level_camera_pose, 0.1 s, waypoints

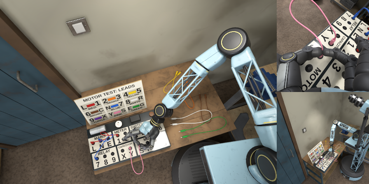R -67 1079 141, -54 61 -58, -80 -16 57, 0, tips 0 -13 156, 30 95 176, 0 8 157, -30 95 177. Camera 1172, -6 91 42, 100 6 0
R483770285446561442420484557000t500500500i500500500m500500500r500500500

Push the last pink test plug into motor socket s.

R483773285446561442420484558000t500506499m500484496
